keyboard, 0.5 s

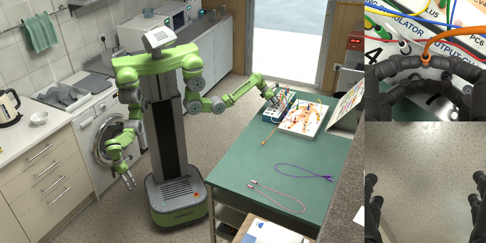R -445 1293 1307, 3 100 3, 71 0 -71, 126, tips 18 -74 147, 18 74 147, -18 74 147, -18 -74 147. L 534 1238 1884, 58 81 -1, -2 0 -100, 7, tips 19 11 131, 18 -12 130, -18 -5 132, -18 6 132. Base. Camera 2111, -5 57 82, 100 9 0

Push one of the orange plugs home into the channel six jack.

L> a1 j3 x7 thumb 0 -1 0 index 0 1 0 middle 0 1 0
